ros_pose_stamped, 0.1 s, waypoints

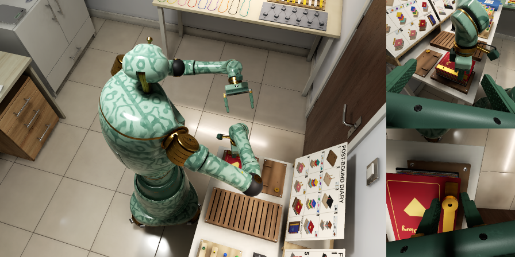R 362 -218 86, -1 0 -100, 54 84 -1, 35. L 462 -105 273, -38 -83 -40, -86 48 -19, 110. Base. Camera -187 -711 1521, 27 44 -86, 84 -55 -2
right_pose: {position: {x: 0.3619, y: -0.2181, z: 0.0858}, orientation: {x: -0.281, y: -0.960, z: 0.002, w: 0.005}}
right_gripper: {position: 0.0353}
left_pose: {position: {x: 0.4622, y: -0.1051, z: 0.2733}, orientation: {x: 0.379, y: -0.748, z: 0.341, w: 0.426}}
left_gripper: {position: 0.1100}
base: {forward: 0.0000, left: 0.0000, turn_left: 0.000}

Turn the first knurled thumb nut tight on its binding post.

right_pose: {position: {x: 0.3610, y: -0.2187, z: 0.0865}, orientation: {x: -0.053, y: -0.999, z: -0.001, w: 0.004}}
left_pose: {position: {x: 0.4618, y: -0.1058, z: 0.2731}, orientation: {x: 0.379, y: -0.748, z: 0.340, w: 0.426}}
base: {forward: -0.0001, left: 0.0000, turn_left: 0.000}
